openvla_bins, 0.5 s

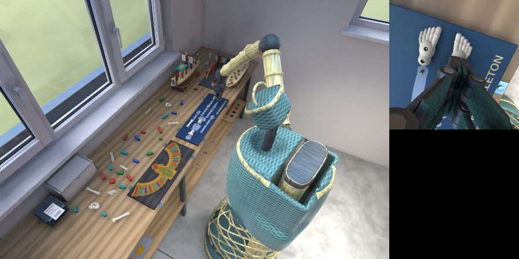R 190 -245 2022, -2 67 74, 88 36 -30, 0. Base. Camera 1348, 1 -68 -73

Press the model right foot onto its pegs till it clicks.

127 129 128 128 128 128 0 128 128 128
